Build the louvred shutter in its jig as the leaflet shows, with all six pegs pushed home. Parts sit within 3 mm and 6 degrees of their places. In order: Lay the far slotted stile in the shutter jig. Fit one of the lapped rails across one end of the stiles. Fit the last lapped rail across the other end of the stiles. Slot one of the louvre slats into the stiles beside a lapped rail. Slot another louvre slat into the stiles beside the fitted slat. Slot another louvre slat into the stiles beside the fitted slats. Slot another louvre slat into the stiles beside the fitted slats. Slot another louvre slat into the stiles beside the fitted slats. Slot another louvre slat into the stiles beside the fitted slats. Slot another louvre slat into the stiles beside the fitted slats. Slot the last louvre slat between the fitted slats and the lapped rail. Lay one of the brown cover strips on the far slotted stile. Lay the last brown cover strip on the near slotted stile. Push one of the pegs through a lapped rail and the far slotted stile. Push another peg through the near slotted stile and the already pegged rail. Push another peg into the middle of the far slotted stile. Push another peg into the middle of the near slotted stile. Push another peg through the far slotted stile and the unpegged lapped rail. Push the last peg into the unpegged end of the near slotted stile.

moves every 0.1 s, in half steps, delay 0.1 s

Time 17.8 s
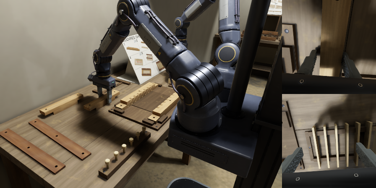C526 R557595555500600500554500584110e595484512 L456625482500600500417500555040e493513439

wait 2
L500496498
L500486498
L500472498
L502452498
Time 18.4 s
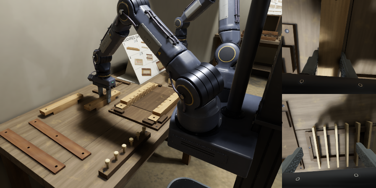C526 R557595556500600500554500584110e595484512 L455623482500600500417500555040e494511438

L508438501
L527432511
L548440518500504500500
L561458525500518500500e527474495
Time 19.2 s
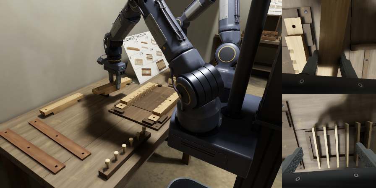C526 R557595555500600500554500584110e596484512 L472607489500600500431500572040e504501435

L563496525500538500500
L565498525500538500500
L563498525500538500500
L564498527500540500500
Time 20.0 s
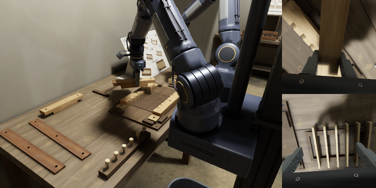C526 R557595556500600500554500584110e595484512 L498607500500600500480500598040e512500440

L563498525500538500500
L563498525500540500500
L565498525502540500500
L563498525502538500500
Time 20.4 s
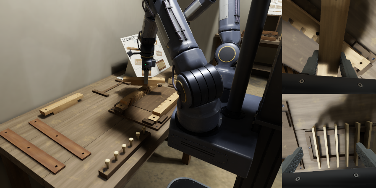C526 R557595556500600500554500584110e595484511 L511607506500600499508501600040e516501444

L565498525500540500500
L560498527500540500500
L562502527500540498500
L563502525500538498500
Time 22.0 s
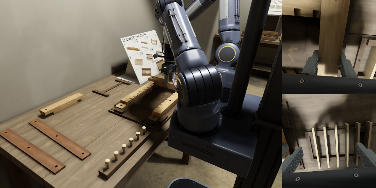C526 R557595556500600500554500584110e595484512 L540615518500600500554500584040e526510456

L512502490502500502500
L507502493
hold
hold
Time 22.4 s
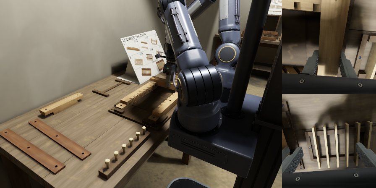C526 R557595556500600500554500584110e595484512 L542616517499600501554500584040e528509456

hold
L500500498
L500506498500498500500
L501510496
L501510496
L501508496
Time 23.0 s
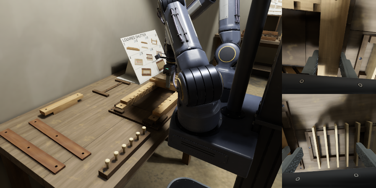C526 R557595556500600500554500584110e595484512 L542617516499600500553500585040e528510457

L499508496
L499508496
L500508498
L500508498
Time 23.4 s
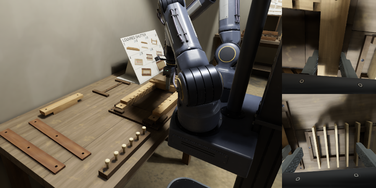C526 R557595556500600500554500584110e595484512 L541620516499600500553500585040e528511457

L500508498
L500510498
L500508498
hold
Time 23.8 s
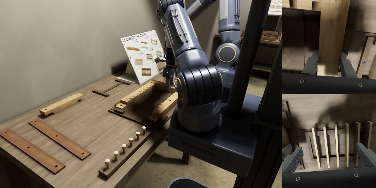C526 R557595556500600500554500584110e595484512 L541622516499600500553500585040e528512458

L501500496500500500500
hold
L501500496500500500510
L501500496500500500509
hold
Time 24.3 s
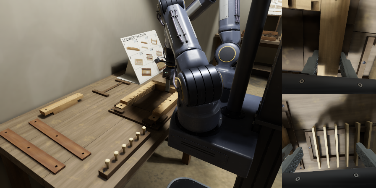C526 R557595556500600500554500584110e595484512 L541622516499600501553500585042e528512458

hold
hold
L500492498
L500484498
L500472498
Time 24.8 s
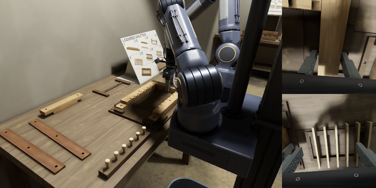C526 R557595556500600500554500584110e595484512 L541621516499600500553500585049e528511458

L500464498500500500511
L485456491
L461452481
L430458470500490500500
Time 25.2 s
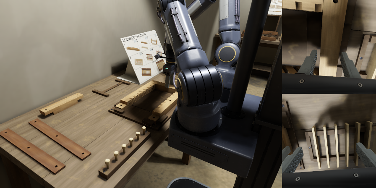C526 R557595556500600500554500584110e595484512 L539614515499600501553500585049e525506453

L409470460500476500500
L398484456500464500500
L398494456500462500500
L398498456500464500500
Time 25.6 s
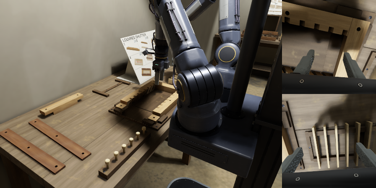C526 R557595555500600500554500584110e595484512 L520609508499600501537500593060e517502445

L398498456500464500500e453496466
L394498453500462500500
L396498454500462500500
L396498456500462500500
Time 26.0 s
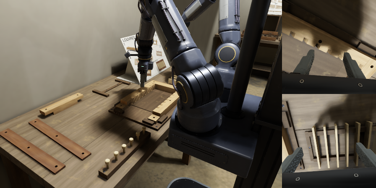C526 R557595556500600500554500584110e596484512 L499609499500600500511500599060e507501438

L398498456500464500500
L398498456500464500500
L394500453500462502500
L396500456500462500500
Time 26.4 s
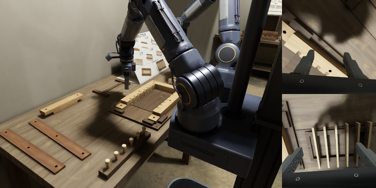C526 R557595556500600500554500584110e596484511 L477608491500600500484500599060e500502433

L396498456500462500500
L396498454500462500500
L396498454500462502500
L398500456500464500500
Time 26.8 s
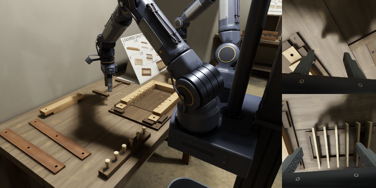C526 R557595555500600500554500584110e596484511 L455609482500600500458500591060e492506429

L396500456500462500500
L398500456500464500500
L396498456500462502500
L396500456500462502500
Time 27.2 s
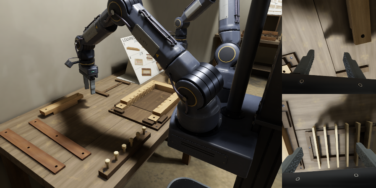C526 R557595555500600500554500584110e596484511 L433609474500600500435501576060e484514428

L396500456502462500500
L400506456502468500500
L405510459500476500500
L432516470500488502500
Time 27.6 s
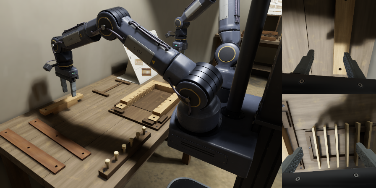C526 R557595555500600500554500584110e596484511 L412610466501600500419500558060e474529426

L461520481
L485514493
R502498498 L494506497
L500500500500500500500
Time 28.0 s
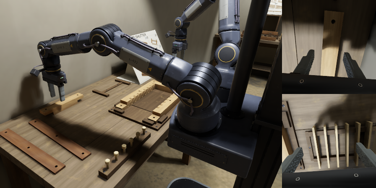C526 R557595555500600500554500584110e596484511 L404613463500600500417500555060e471536426

hold
hold
hold
L504502503
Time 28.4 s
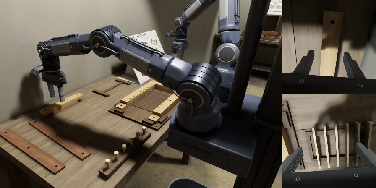C526 R557595555500600500554500584110e596484511 L404613463500600500417500555060e471537426

L507510507
L510522514
L513534518
L513542518
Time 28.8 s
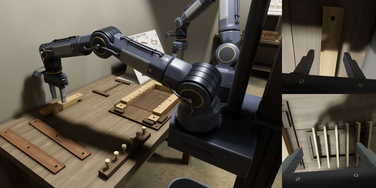C526 R557595555500600500554500584110e596484511 L405617465500600500417500555060e472539428

L512542514
L509532508
L505518505
L504508503
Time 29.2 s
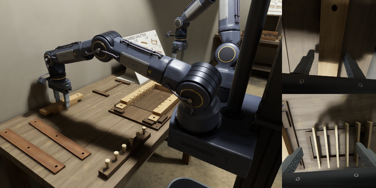C526 R557595555500600500554500584110e596484511 L407625468500600500417500555060e472542430

hold
hold
L501498496500500500467
hold
hold
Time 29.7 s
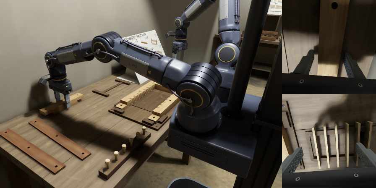C526 R557595555500600500554500584110e596484511 L407625468500600500417500555060e472543430

L502498498
hold
hold
R503500496500500500460 L502496498
R509510483500500500460 L502486498
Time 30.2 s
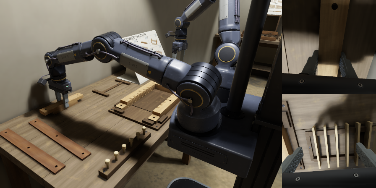C526 R557595555500600500554500584110e596484511 L407625468500600500417500555040e472543430

R516522468500500500460 L502472498
R527538450 L502452498
R534550435500500502460 L507438497
R537554427500500502460 L525432494
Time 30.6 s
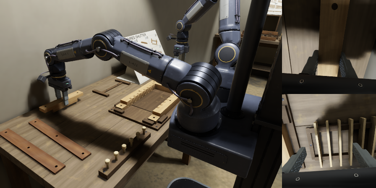C526 R561601548500600500554500584081e597483510 L407618468500600500417500555040e473537429

R534550433500500500460 L550438490500502500500
R527536452500500500460 L565454489500516500500e531408475
R517522470500500500460 L567474487500530500500
R509510485500500500460 L569486488500538500500
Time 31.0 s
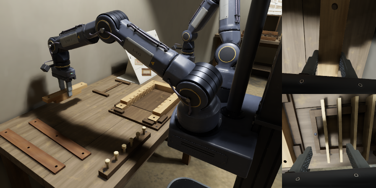C526 R566610536500600500554500584070e596483511 L417608466500600500421500561040e479519424

R503502492500500500460 L569490488500538500500
R502498498500500500468 L569494488500538500500
L569496488500540498500
L569496486500540498500
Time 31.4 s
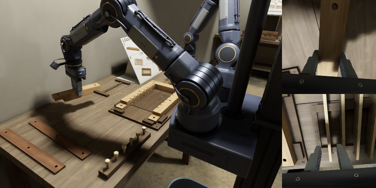C526 R567611535500600500554500584021e596484511 L431607464499600500441500580040e485508419

R500500498 L569496488500540500500
L569498486498540500500
L569498488498540500500
L569498488500538498500
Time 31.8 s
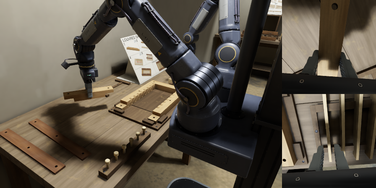C526 R567611535500600500554500584021e595484511 L445607461500600500466500594040e490501415

L569498488500538500500
L569498486500538500500
L569496488500540500500
L569498488500540498500
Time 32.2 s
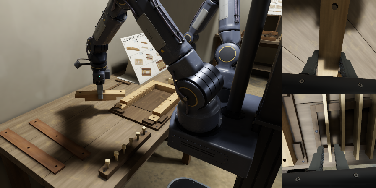C526 R567611535500600500554500584021e595484511 L459607458499600500494500600040e495495410

L567498487500538498500
L569498486500540500500
L569498488500540500500
L569500488500540500500
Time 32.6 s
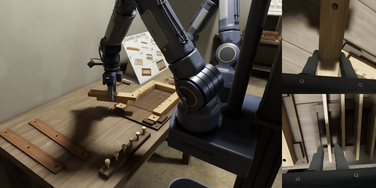C526 R567611535500600500554500584021e595484511 L473606456499600500522500598040e499491407

L567502487500538500500
L567502485500538500500
L569506486498534498500
L567520487498522498500
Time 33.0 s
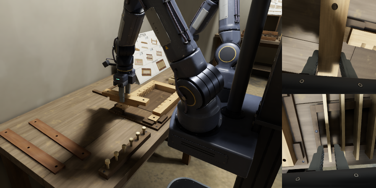C526 R567611535500600500554500584021e595484511 L487607453499600500548500588040e502488405

L559534490500508500500
L538538492
L515532496
L502518498
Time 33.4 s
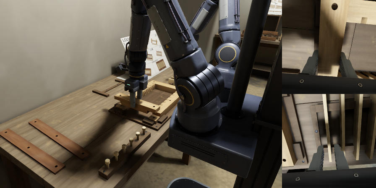C526 R567611535500600500554500584021e595484511 L497614452500600500554500584040e503489411

hold
hold
hold
hold
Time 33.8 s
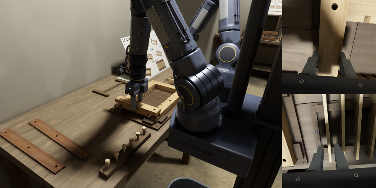C526 R567611535500600500554500584021e595484511 L497616452500600500554500584040e502490412

L500504500
L500508500
L500510500
L500510498
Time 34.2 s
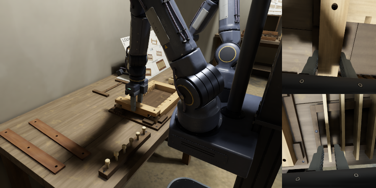C526 R567611535500600500554500584021e595484511 L497617452500600500554500584040e502491413

L502510498
L502508500e491508505
L502508500
L500508498
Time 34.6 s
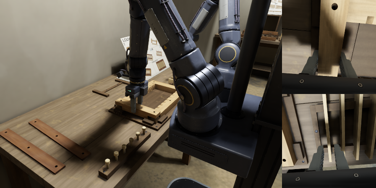C526 R567612535500600500554500584021e595484511 L497620452500600500554500584040e500492415

L500510498
L500510498
L500510498
hold
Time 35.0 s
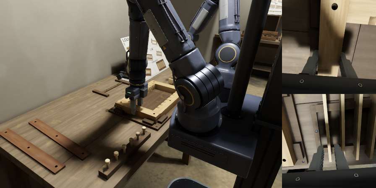C526 R567611535500600500554500584021e595484511 L497622452500600500554500584040e500493417

hold
R500508498
R500518498502500500500
R500536498
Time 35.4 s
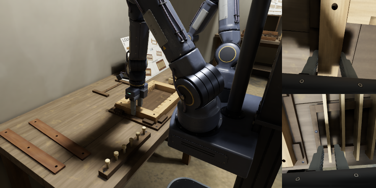C526 R567613535500600500554500584021e593484512 L497622452500600500554500584040e500493417

R500546498
R500542498
R500528498
hold
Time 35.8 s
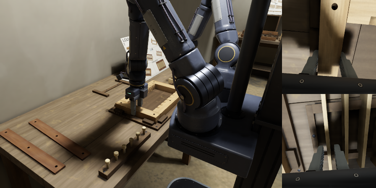C526 R567622535500600500554500584021e585489518 L497622452500600500554500584040e500493417

hold
R500498498
R500500498500500500479 L502500498500500500510
L502500498500500500509
hold
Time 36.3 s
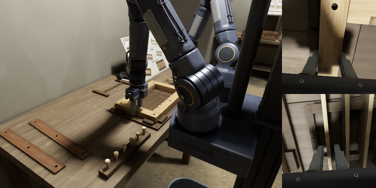C526 R567622535500600500554500584021e585489519 L497622452500600500554500584040e500493417

hold
L500498498
hold
R502492498 L500494498
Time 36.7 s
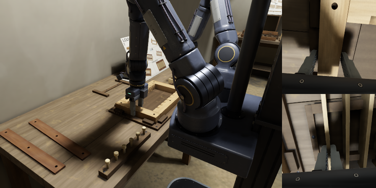C526 R567622535500600500554500584006e585489519 L497622452500600500554500584049e500493417

R502482498 L500486498
R501468496 L502474498
R500452498 L502464498
R491444484498500502500 L488456490500500500511
